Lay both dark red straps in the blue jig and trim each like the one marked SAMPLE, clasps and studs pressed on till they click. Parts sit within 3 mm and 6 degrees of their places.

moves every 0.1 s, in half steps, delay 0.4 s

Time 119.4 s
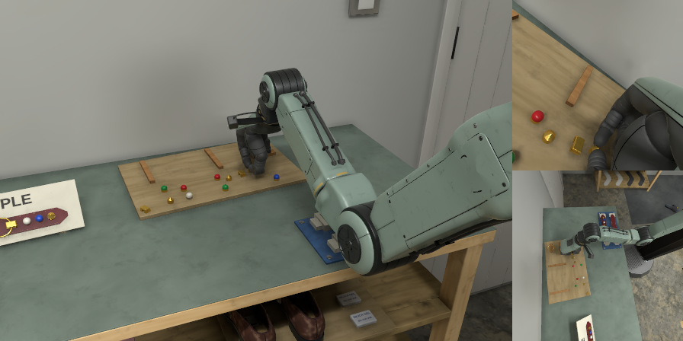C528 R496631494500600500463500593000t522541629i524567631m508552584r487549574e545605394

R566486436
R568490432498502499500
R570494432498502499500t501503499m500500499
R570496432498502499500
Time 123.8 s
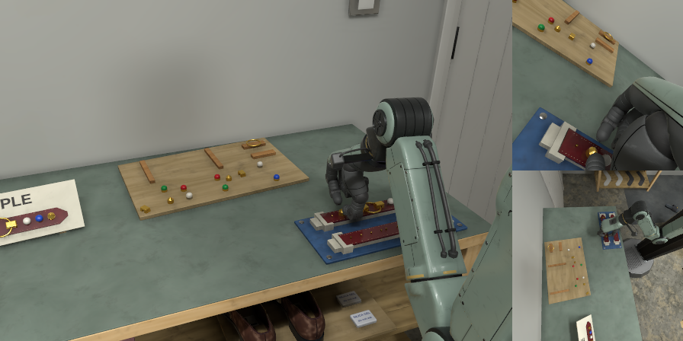C528 R542628447500600500471500596008t522537629i524575631m508552589r487548579e567625354

R501512498
R500516500
R500520500
R500524500
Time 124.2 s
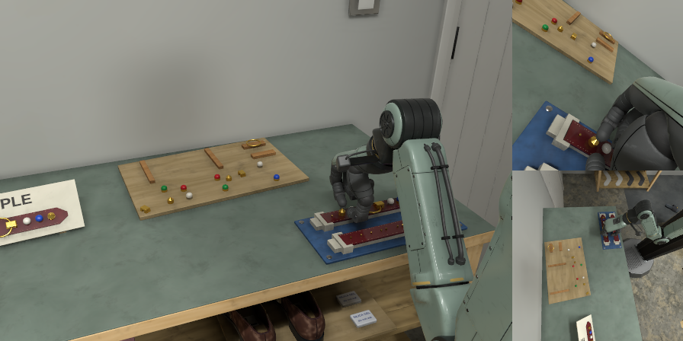C528 R543627442500600500471500596008t522537629i524575631m508552589r487548579e568626351

R501524498i499502502
R500522496i499503504
R500514496i499504505
R500500496
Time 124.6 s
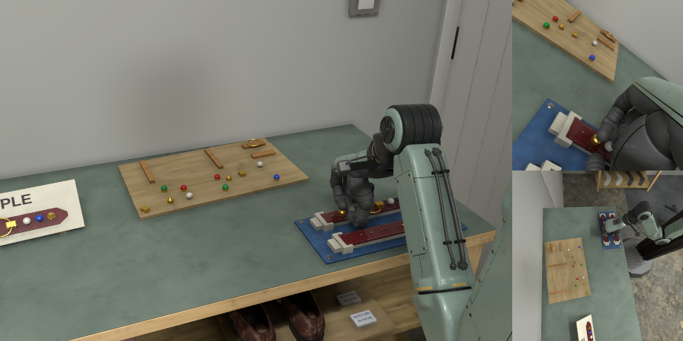C528 R543628442500600501471499596007t522537629i524574629m508552589r487548579e569626349

R501488498i499504505
R500478500
R500476500i499501501
R500486500i500498498
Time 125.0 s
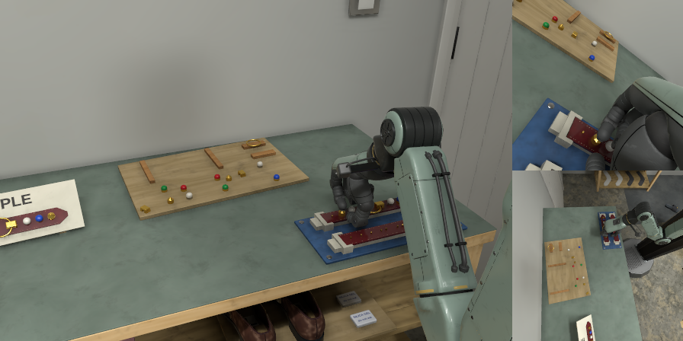C528 R543629443499600502471498596007t522537629i524574628m508552589r487548579e569626349

hold
hold
hold
R486488508500494500500
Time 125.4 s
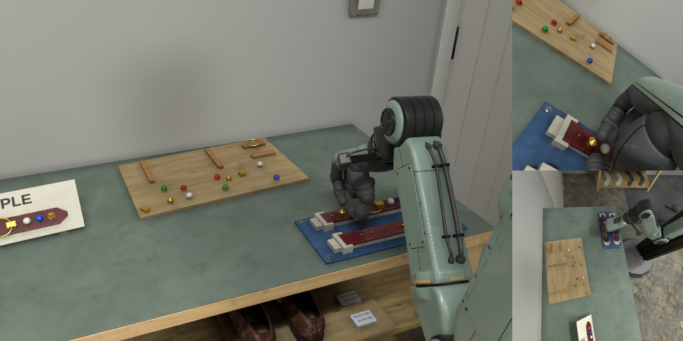C528 R543625442500600500471500596009t522537629i523578633m508552589r487548579e568626352

R470480520500490500500
R456480533500488500500
R443486541500488500500
R429488550500488500500
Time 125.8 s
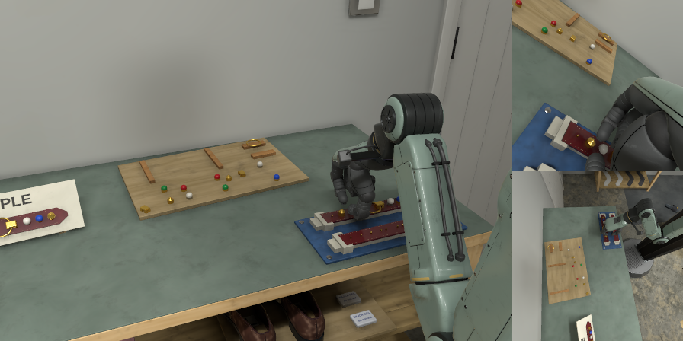C528 R543625442500600500471500596008t522537629i523576631m508552589r487548579e568626353

R420490556500486500500
R417494559502486501500
R417498559502486501500
R417500559501486503500
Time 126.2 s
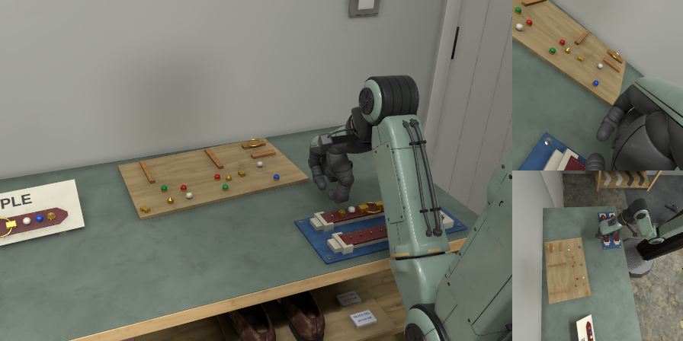C528 R532620450500600500462500592008t522537629i523576631m508552589r487548579e564623363

R417502559501486503500
R417506559502486501500
R417508559503488502500
R419512555503488502500
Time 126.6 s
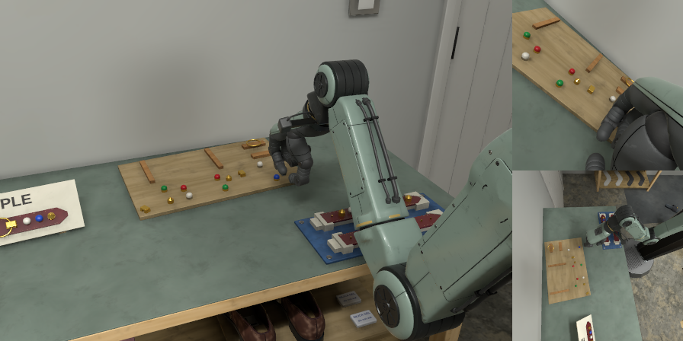C528 R514619463501600499452501588008t522537629i523576631m508552589r487548579e556618376

R422516553502486501500
R434520548501486503500
R446522539503488504500
R465526526503492502500
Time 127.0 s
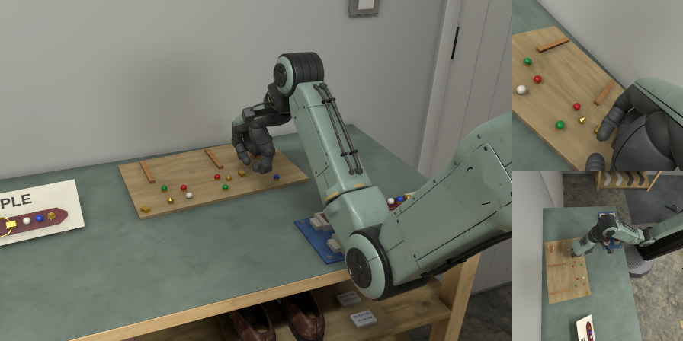C528 R495621476501600499443501582008t522537629i523576631m508552589r487548579e548610388

R481526514503494502500
R492516507
hold
hold
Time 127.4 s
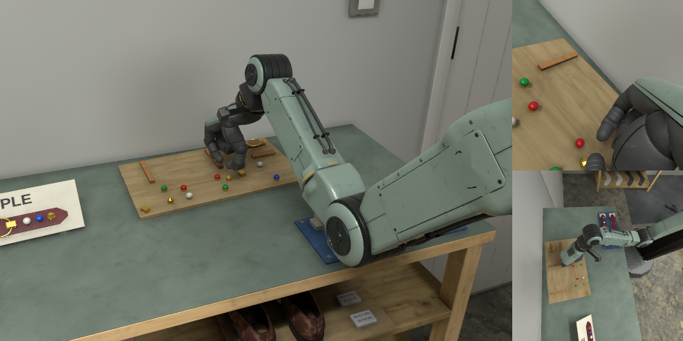C528 R481625486501600499436502576008t522537629i523576631m508552589r487548579e541602396

hold
R494508494
R489516491
R490522492
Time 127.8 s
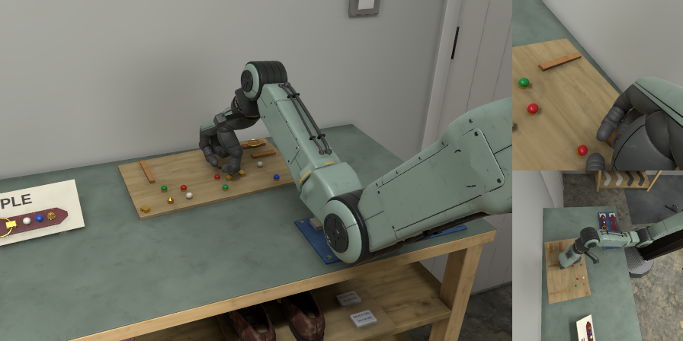C528 R479628487500600500434500575008t522537629i523576631m508552589r487548579e540602396

R495520497
R498516499
R500512500
hold
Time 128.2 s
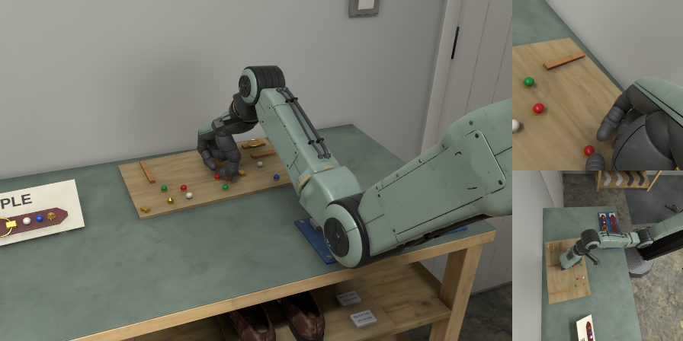C528 R478630486500600500434500575008t522537629i523576631m508552589r487548579e540602395

hold
Rt500501500i500498500
Rt500504500i501495500
R500502500
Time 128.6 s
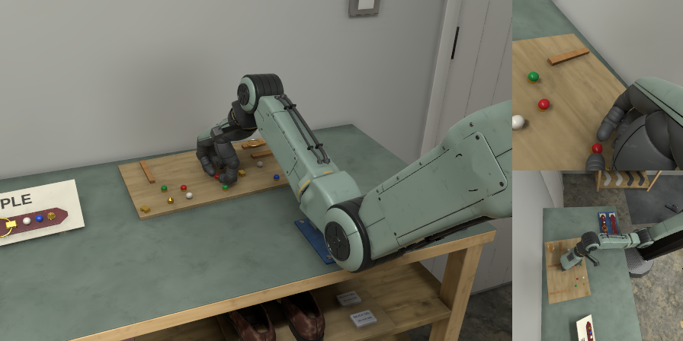C528 R478634486500600500434500575008t522537629i523576631m508552589r487548579e540603394

Ri501495500
Rt500503499i500495500
Ri500495500
Rt500499499i499500500
Rt500500499i500499499m500500498r500500498
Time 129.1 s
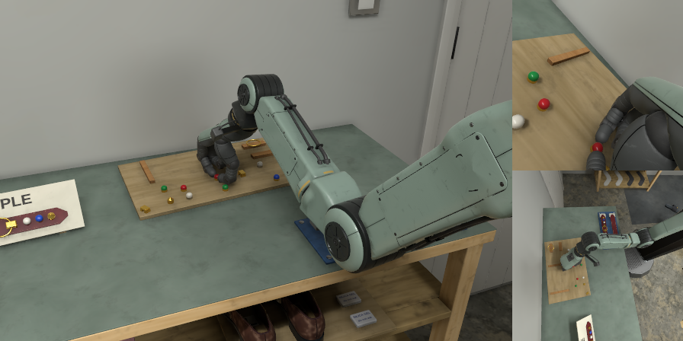C528 R478634486500600500434500575003t522540629i524571630m508552589r487548579e540603394

Ri500500499m500500497r500500497
Rt500503499i500498499m500500496r500500497
Ri500498500m500500497r500501497
Rm500500497
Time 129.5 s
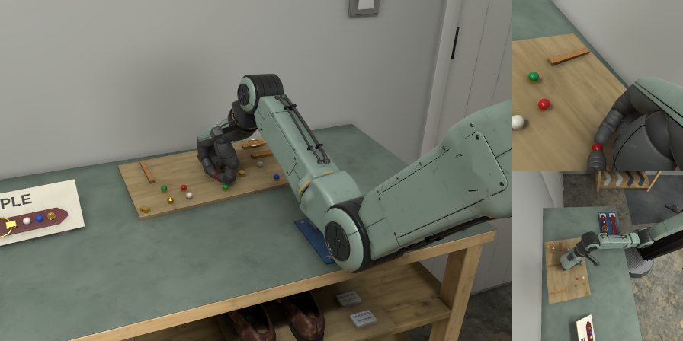C528 R478634486500600500434500575001t522540629i524568631m508552589r487548579e540603394

R500498500r500501498
R500496500
R500496500
hold
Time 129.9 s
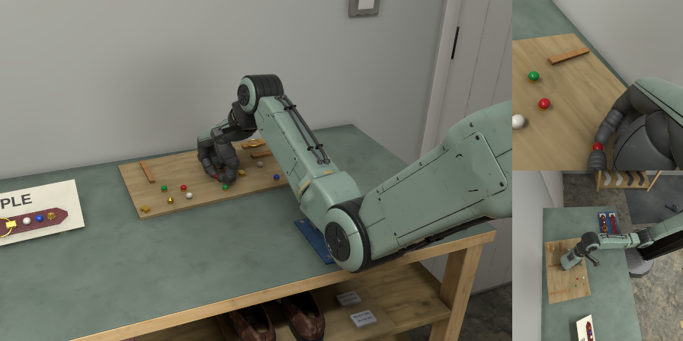C528 R478634486500600500434500575000t522541628i524568630m508552585r487549576e540603394

hold
R501484498
R507470495500502500500t500501500
R525464484500506500500
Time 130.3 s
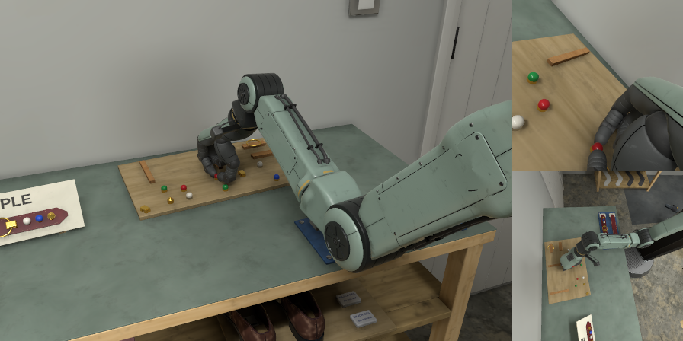C528 R478633486500600500434500575000t522541628i524568631m508552584r487549574e540603394

R544468470500510500500
R560474458500512500500m500500501
R574478450498512499500r500500501
R583484446498512499500
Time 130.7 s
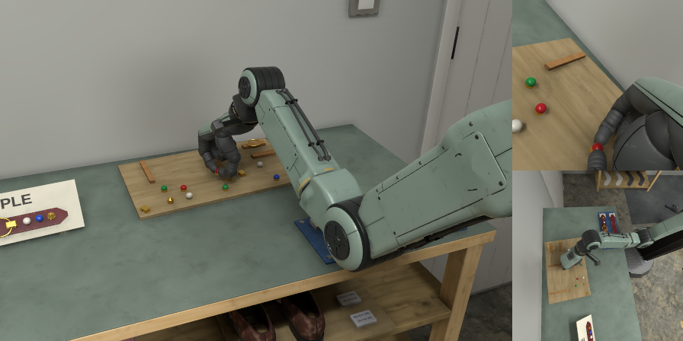C528 R479629485500600500435500576001t522541628i524568631m508552583r487549574e540603394

R584490444498512499500
R587496443497512498500
R587498443497512498500
R587500443498512499500
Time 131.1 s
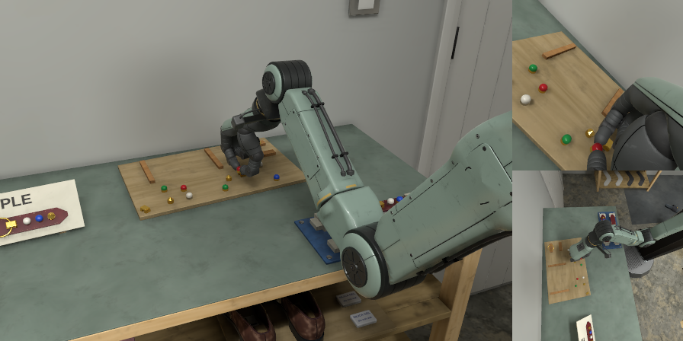C528 R493623475500600501442499582001t522541629i524568631m508552584r487549575e546610388

R585502442498512499500
R582506443497512498500
R580510446497512498500
R568514456498510499500
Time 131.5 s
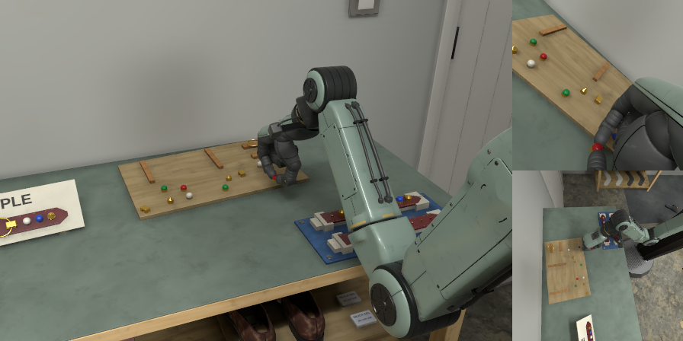C528 R512622463499600501450499587001t522541629i524568631m508552584r487549575e555617377

R554516464499510497500
R539518476499508497500
R523518483498506499500
R511512492
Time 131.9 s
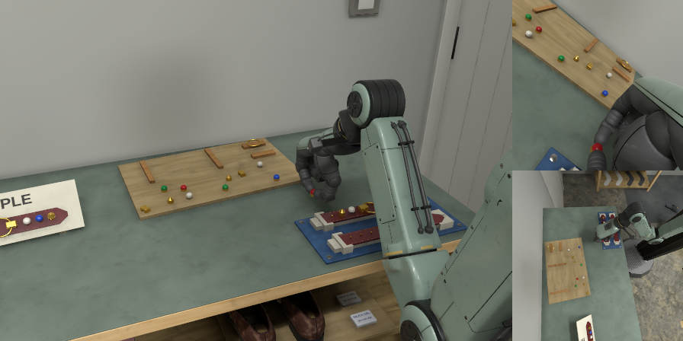C528 R530623451499600501458499591001t522541629i524568631m508552584r487549575e563623364

hold
R500502500
hold
hold
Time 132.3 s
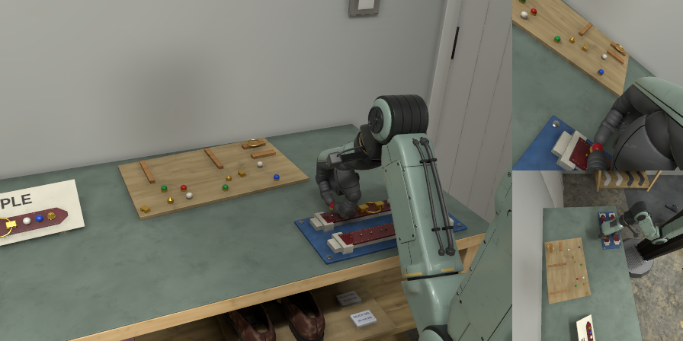C528 R537627446499600500463499593001t522541629i524568631m508552584r487549575e567625355

hold
R498508499
R494516499
R494516499
R498512499
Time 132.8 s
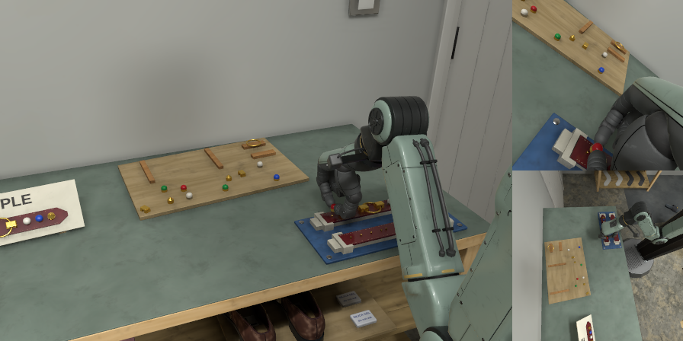C528 R537627446500600500463500593001t522541629i524568631m508552584r487549575e567625355

hold
hold
hold
Rt500501500i500499500
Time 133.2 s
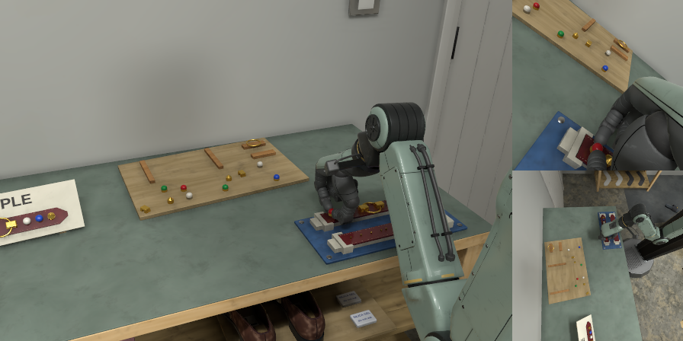C528 R536630445500600500463500593001t522541629i524568631m508552584r487549575e567626353

Rt499500500i500499500
Rt500499500i500501500
hold
Rt501498500i500502500
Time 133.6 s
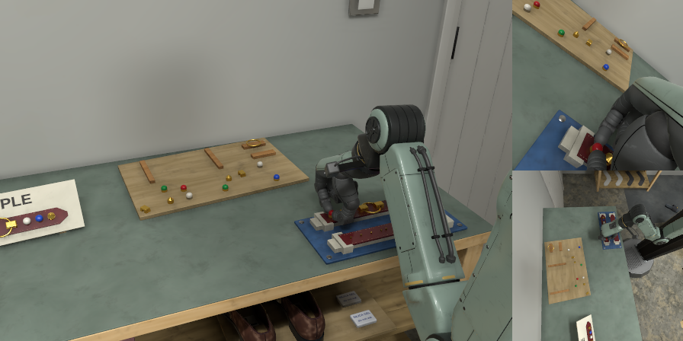C528 R537631445500600500463500593001t522541629i524568631m508552584r487549575e567626352

hold
Rt500496500i499505500
Rt500497500i499505500m500500503r500499502
Rt500499500m500500504r500499503
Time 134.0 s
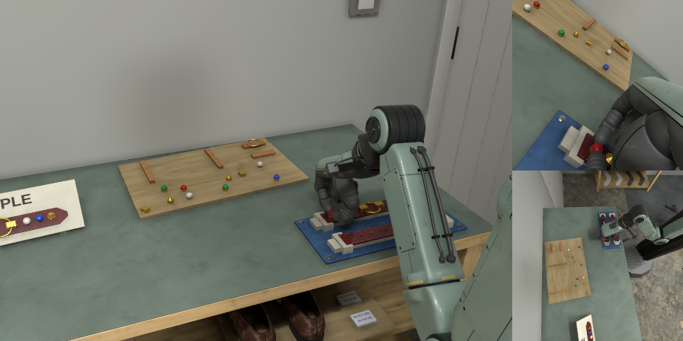C528 R537631445500600500463500593002t522539629i524569631m508552584r487549575e567626352

Rm500500503r500499504
R500496500m499500502
R500488500m499500502
R503482495
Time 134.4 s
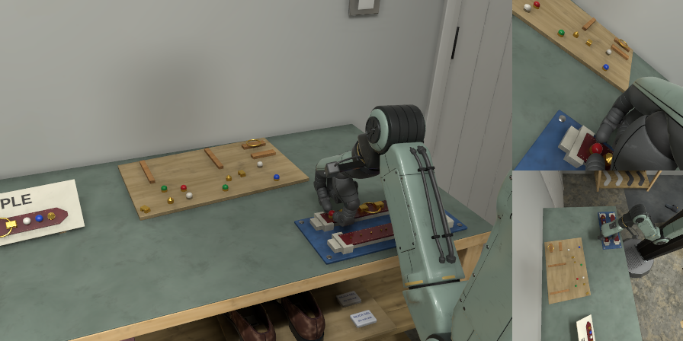C528 R537631445500600500463500593008t522536629i524574631m508552586r487549576e567626352

R506482485
R507488479
R507496479
R506502485
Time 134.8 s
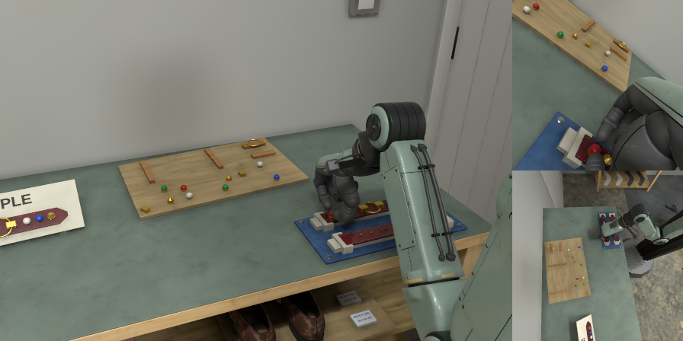C528 R537629445500600500463500593008t522537629i523575631m508552589r487548579e567626353

R504506493
R501510498
R500516500
R500520500i500501500
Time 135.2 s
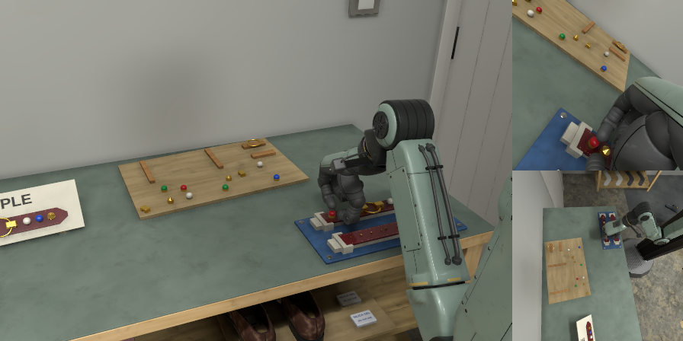C528 R538627441500600500463500593008t522537629i523575631m508552589r487548579e568626351

R501524498
R499526497
Ri499503504
R500514496
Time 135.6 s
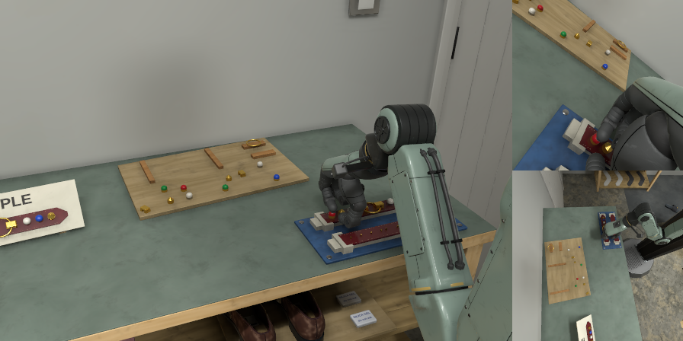C528 R538628441499600501463499593007t522537629i524574629m508552589r487548579e568626349

R500500496i499504506
R499488497
R498478499i499503504
R500476500i499501501
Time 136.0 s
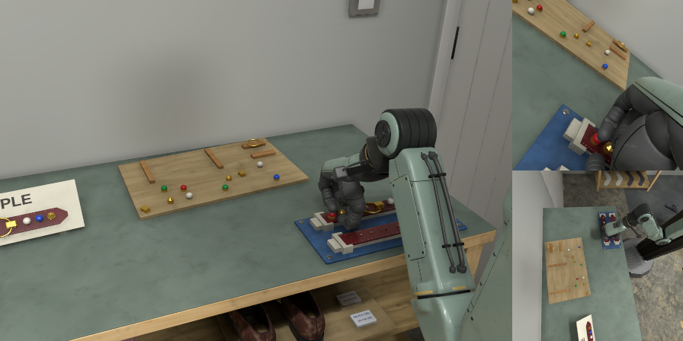C528 R538629441499600502463498593007t522537629i524574627m507552590r487548579e568626348

Ri500498499
R500496500i500498498
hold
hold
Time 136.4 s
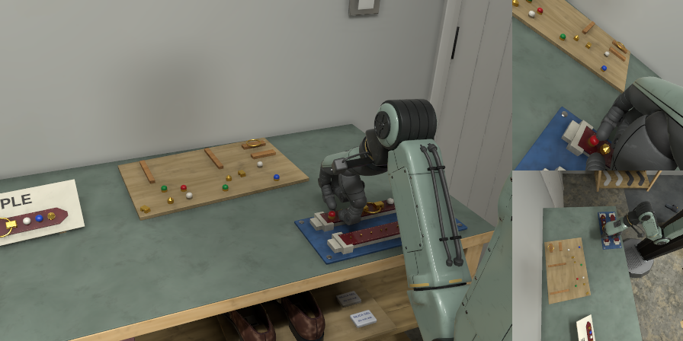C528 R538626440500600500463500593009t522537629i523578633m507552590r487548579e568626351

R496482507500504500500i500499499
R493464517500510500500t500498500i500501499
R483458534500514500500t500495500i499505499
R474458554500518500500t500491500i499509500
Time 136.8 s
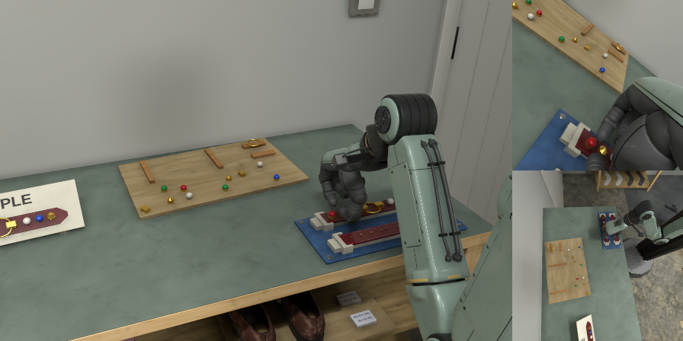C528 R538625440500600500463500593008t522537629i523576631m507552590r487548579e567626352

R464462572500520500500t500489500i499511500
R460468583500520500500
R458474587500520500500
R457478588501520498500
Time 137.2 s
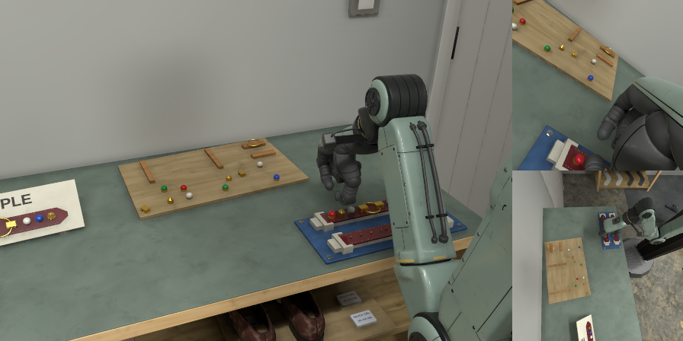C528 R536617446500600500471500596013t522534629i523579630m507552590r487548579e565624360

R456482592503520499500
R456486592502520501500
R456490592502520501500
R456492592503520499500
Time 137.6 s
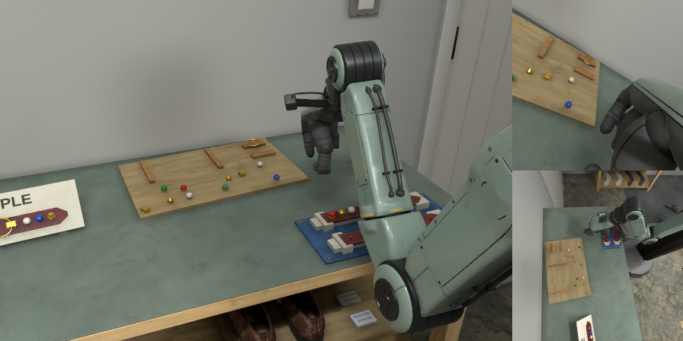C528 R527611464500600499486501599027t522524629i522588631m507552590r487548579e557617378

R456496592504520500500
R456498592504520500500
R458500587503520499500
R461502579504518500500
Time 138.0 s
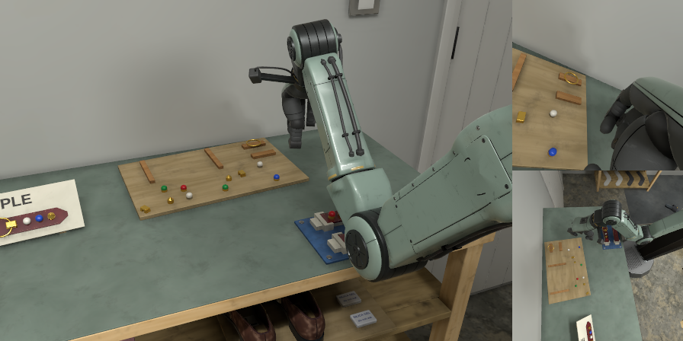C528 R517608485500600498502502600027t522524629i522588631m507552590r487548579e548607393

R465504570504516500500
R469504563503516502500
R471506560503514502500
R476508555503514499500
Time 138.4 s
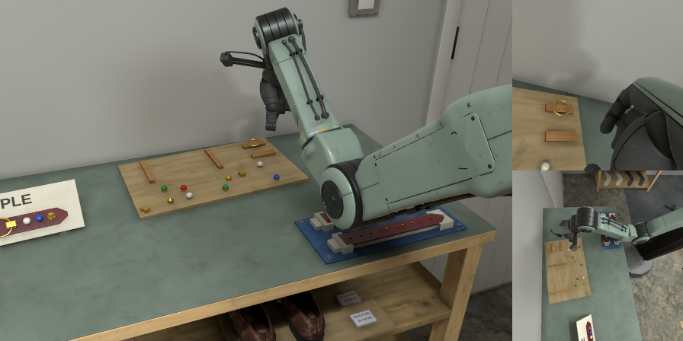C528 R508607504501600498517502599027t522524629i522588631m507552590r487548579e539593405

R478510547503514499500
R478510543503512502500
R483514534503512502500
R488516525502512501500
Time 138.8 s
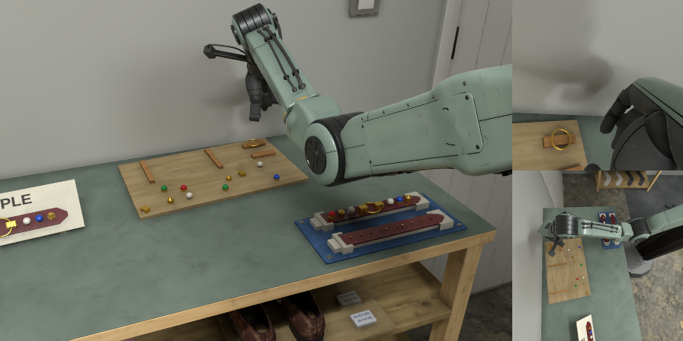C528 R501608518500600499528501596027t522524629i522588631m507552590r487548579e533580414

R495514513502508501500
R500506504
hold
hold
